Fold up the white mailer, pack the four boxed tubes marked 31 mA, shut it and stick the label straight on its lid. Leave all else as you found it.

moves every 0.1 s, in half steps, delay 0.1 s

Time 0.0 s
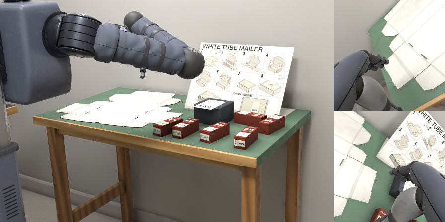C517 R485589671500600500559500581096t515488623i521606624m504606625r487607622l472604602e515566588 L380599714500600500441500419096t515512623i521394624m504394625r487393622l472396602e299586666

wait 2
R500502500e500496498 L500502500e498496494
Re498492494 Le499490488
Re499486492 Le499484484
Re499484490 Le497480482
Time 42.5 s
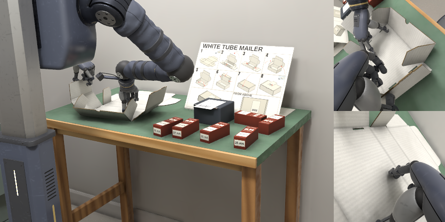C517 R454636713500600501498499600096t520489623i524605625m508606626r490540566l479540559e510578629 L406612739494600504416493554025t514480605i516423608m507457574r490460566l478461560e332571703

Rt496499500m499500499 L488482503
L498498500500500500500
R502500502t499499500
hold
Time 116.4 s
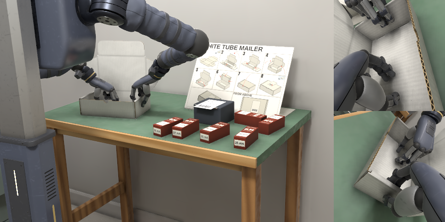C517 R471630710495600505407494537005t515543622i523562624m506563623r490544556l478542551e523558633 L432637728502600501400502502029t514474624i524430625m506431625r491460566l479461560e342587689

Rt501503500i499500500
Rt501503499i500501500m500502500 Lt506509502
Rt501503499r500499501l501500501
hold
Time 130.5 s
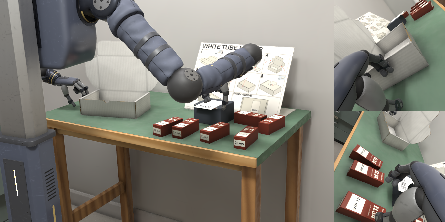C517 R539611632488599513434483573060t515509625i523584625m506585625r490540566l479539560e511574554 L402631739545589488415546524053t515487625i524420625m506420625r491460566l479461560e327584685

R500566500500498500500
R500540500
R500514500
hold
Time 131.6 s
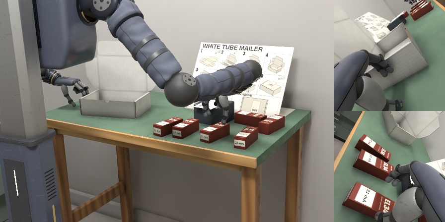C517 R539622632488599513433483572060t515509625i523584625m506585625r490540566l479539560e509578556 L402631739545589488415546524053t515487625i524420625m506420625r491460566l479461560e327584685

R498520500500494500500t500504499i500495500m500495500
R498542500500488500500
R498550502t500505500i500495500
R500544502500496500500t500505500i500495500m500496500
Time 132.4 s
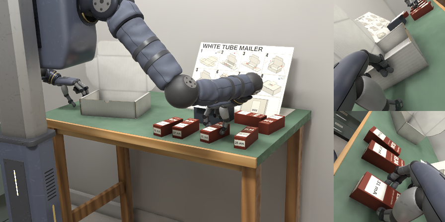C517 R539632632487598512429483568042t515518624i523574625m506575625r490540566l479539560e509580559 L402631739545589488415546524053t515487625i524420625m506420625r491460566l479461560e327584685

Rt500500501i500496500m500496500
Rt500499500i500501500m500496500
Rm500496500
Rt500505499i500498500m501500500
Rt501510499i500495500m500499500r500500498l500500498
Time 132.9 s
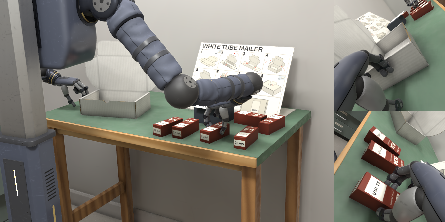C517 R539632632487598512429483568041t515517624i523573625m506571625r490540566l479539560e509580559 L402631739545589488415546524053t515487625i524420625m506420625r491460566l479461560e327584685

Rt501514498i500493499m500497499r500500497
Rm500495498l501500497
Ri499493498m500493498r500500497
R500496500t501512498r500500497l501500497
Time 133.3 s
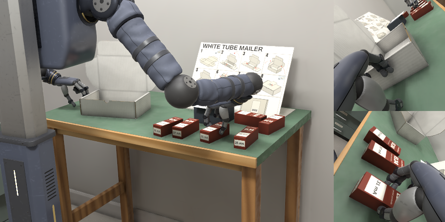C517 R539632632487598512429483568037t515520624i524571626m506572625r490540563l479539557e509580559 L402631739545589488415546524053t515487625i524420625m506420625r491460566l479461560e327584685

R500470500
R500442500m500495499r500500497l500500498
R500426500l500500498
R498424500r499500497l500500498
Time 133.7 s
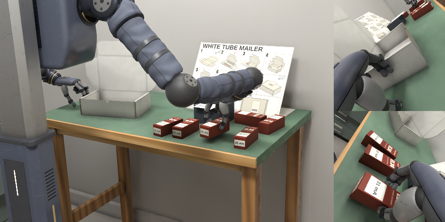C517 R539626632487598512429483568037t515519624i524571625m506571625r491540560l479539555e510578558 L402631739545589488415546524053t515487625i524420625m506420625r491460566l479461560e327584685

R487424511500498500500
R475432522500496500500r500501498l500501498
R457454539500494500500
R440476554500492502500 L500500500
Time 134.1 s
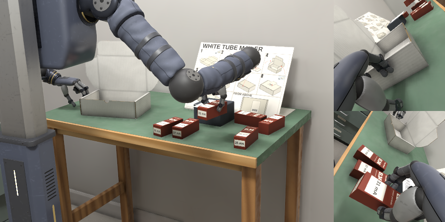C517 R535609635488599512428483567037t515519624i524571625m507571625r490541557l479540552e513575557 L402631739545589488415546524053t515487625i524420625m506420625r491460566l479461560e327584685

R430492564500490502500r499501499l500501499
R428498568502490500500
R423500569502492500500
R421498573500492500500r500502499l500501500
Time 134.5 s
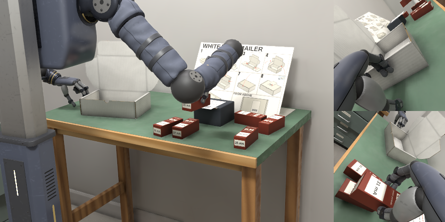C517 R522607647487599510424483562037t515519624i524571625m507571625r490541556l478541551e513577562 L402631739545589488415546524053t515487625i524420625m506420625r491460566l479461560e327584685

R419498573500490500500
R419498573502490500500
R419500573502492502500
R421500573502492502500e483530575
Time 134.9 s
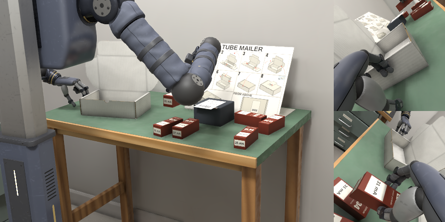C517 R505607662486599509419483557037t515519624i524571625m507571625r490543556l478542551e513582574 L402631739545589488415546524053t515487625i524420625m506420625r491460566l479461560e327584685

R421498573500490500500e479530581
R419498573500490500500
R419498573502492500500
R419500573502492500500
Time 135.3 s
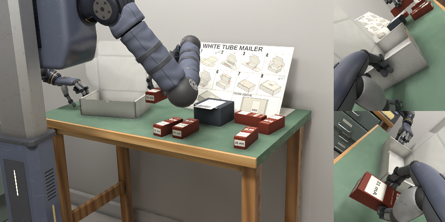C517 R488607678485599508416483551037t515519624i524571625m507571625r490543556l478542551e510588591 L402631739545589488415546524053t515487625i524420625m506420625r491460566l479461560e327584685

R419500573502492500500
R419498573500492500500
R419498573500490500500
R419500573502490500500
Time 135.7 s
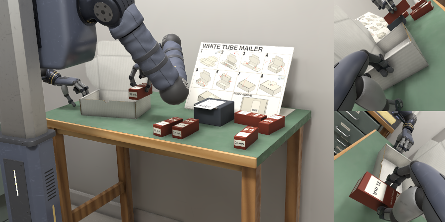C517 R470607694485599507413483546037t515519624i524571625m507571625r490543556l478542551e503590609 L402631739545589488415546524053t515487625i524420625m506420625r491460566l479461560e327584685

R419500573502492502500
R419498573502492502500e473478580
R421498573502490500500e489462581
R423498571500492500500i500494499m499494498e479462579
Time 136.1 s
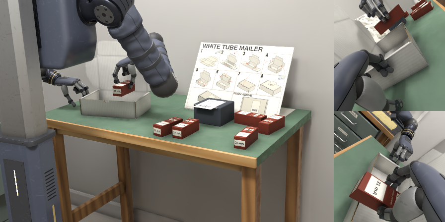C517 R450607712484598506409483538037t515519624i524571625m507571625r490543556l478542551e495586632 L402631739545589488415546524053t515487625i524420625m506420625r491460566l479461560e327584685

R428500568500494500500
R430504562502496500500
R441522552502498500500
R455542541e466486534
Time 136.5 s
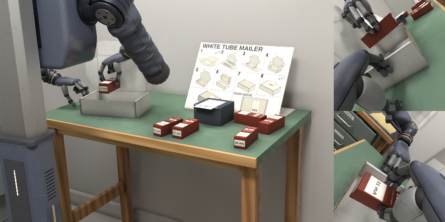C517 R436608725484599505408483534037t515519624i524571625m506571625r490543556l478542551e488581643 L402631739545589488415546524053t515487625i524420625m506420625r491460566l479461560e327584685

R475558522e485492515
R491562509e492502501
R500564500e496504496
R500558498e500502498
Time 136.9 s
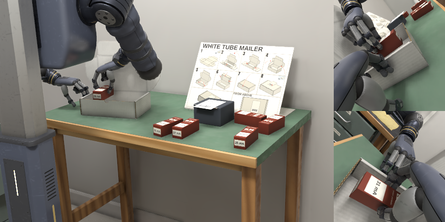C517 R430621731484599505407483534037t515519624i524571625m506571625r490543556l478542551e483579648 L402631739545589488415546524053t515487625i524420625m506420625r491460566l479461560e327584685

R500550500e500502500
R500544500e498500502
R500526500e500498500
hold
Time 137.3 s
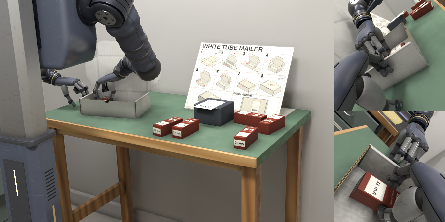C517 R430631731484599505408483534037t515519624i524571625m506571625r490543556l478542551e482579648 L402631739545589488415546524053t515487625i524420625m506420625r491460566l479461560e327584685

R502500498
hold
hold
hold
R502500498t501506499i499497499m500497499
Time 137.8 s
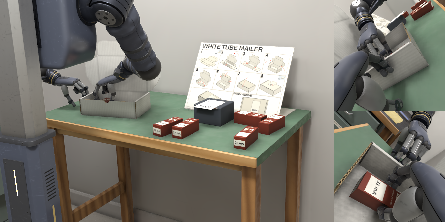C517 R430631731484598506408483534037t515519624i524571625m506571625r490543556l478542551e483579648 L402631739545589488415546524053t515487625i524420625m506420625r491460566l479461560e327584685

R504500498500498500500t499500500i500499500m500499500
R504496498t500498500i500502500m500501500
R502488500t500497500i500503500m500503500
R500460500t500497500i500504500m500504500
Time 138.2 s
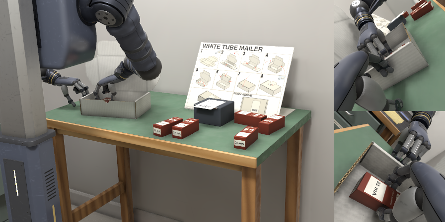C517 R430631731484599506407483533040t515517625i524572625m506572625r490543556l478542551e483579648 L402631739545589488415546524053t515487625i524420625m506420625r491460566l479461560e327584685

R502434500t500493500i500508500m500508500r500499502l500499501
R508420497t500493500i500510500m500510500r500496503l501497503
R521420489r500499505l500499504
R545440479r500499504l500499503
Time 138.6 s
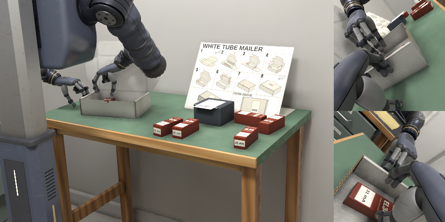C517 R432615730484599506407483533058t515510625i524583625m506583625r490540559l478540553e489576648 L402631739545589487415546524053t515487625i524420625m506420625r491460566l479461560e327584685

R568464470r500501505l500501504
R582484463500504502500r500499505l501499504
R589496460500510502500l501499504
R593502456498524500500r500500502
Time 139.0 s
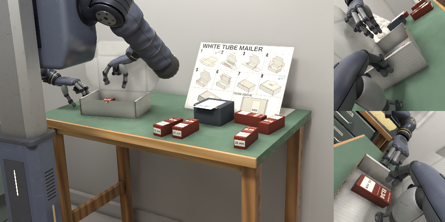C517 R449610722483598507409482536060t515509624i524584625m506584625r490540565l479539558e501578639 L402631739545589487415546524053t515487625i524420625m506420625r491460566l479461560e327584685

R595502454498534500500r500500501
R597502454500540500500
R599502452500542500500
R599502452500542500500
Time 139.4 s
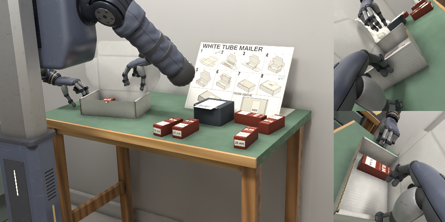C517 R467610714486598510420482558060t515509624i524584625m506584625r490540566l479539559e510580624 L402631739545589487415546524053t515487625i524420625m506420625r491460566l479461560e327584685

R599504454500540500500
R599504454498540500500
R599502454498540500500
R599502454500540500500
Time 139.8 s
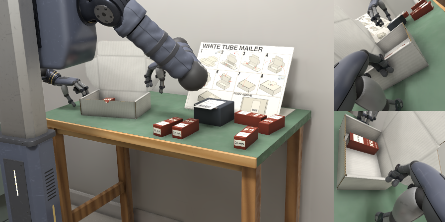C517 R491611703490598514444482581060t515509624i524584625m506584625r490540566l479539559e521578600 L402631739545589487415546524053t515487625i524420625m506420625r491460566l479461560e327584685

R597502454500542498500
R599502454500542498500
R599502454500540500500
R599502454498540500500
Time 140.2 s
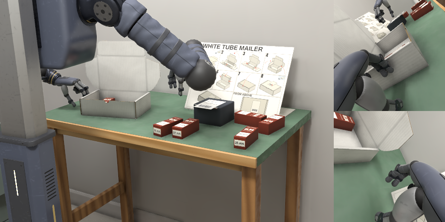C517 R510611694494598517468482593060t515509624i524584625m506584625r490540566l479539559e524575588 L402631739545589487415546524053t515487625i524420625m506420625r491460566l479461560e327584685

R599502454498542500500
R597502454500542500500
R597502454500540498500
R597502456500540498500
